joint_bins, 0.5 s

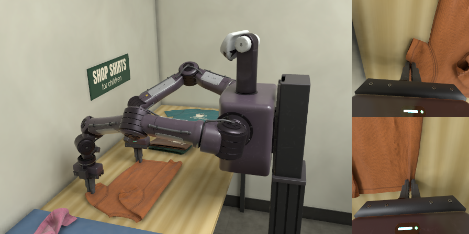R joints 107 20 -127 78 -63 22 58, 567 -145 794, 0 0 -100, 100 1 0, 5. L joints 100 7 -130 46 -66 33 44, 646 151 795, 1 0 -100, -100 0 -1, 5. Torso joints 613. Base. Camera -88 1159 1539, 31 -89 -35, -95 -32 -4

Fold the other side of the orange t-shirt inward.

132 130 130 133 125 128 129 14 140 137 135 146 121 124 130 0 128 128 128 128
